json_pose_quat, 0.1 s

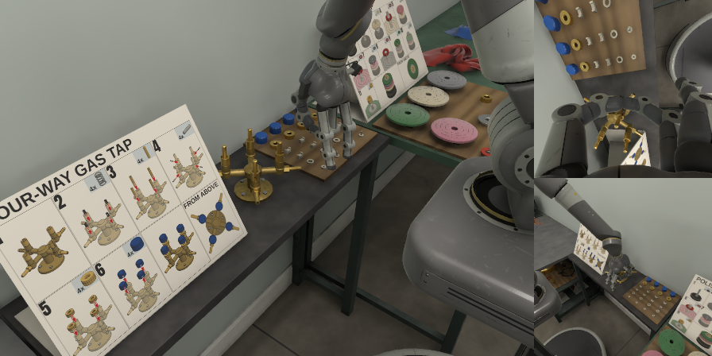R 510 -135 142, 22 -3 -97, -94 27 -22, 0, tips 0 -11 157, 30 95 176, 0 6 159, -30 106 172. Base. Camera 8 666 727, 49 -62 -61, -79 -62 0
{"arm": {"position": [0.510, -0.135, 0.142], "rotation": [0.079, -0.600, 0.792, -0.079], "gripper": 0.000, "thumb": [0.000, -0.011, 0.157], "index": [0.030, 0.095, 0.176], "middle": [0.000, 0.006, 0.159], "ring": [-0.030, 0.106, 0.172]}, "base": [0.000, 0.000, 0.000]}

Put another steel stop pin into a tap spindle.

{"arm": {"position": [0.508, -0.141, 0.147], "rotation": [0.082, -0.624, 0.771, -0.094], "thumb": [0.000, -0.004, 0.153], "middle": [0.000, -0.006, 0.152], "ring": [-0.030, 0.108, 0.171]}, "base": [0.000, 0.000, 0.001]}
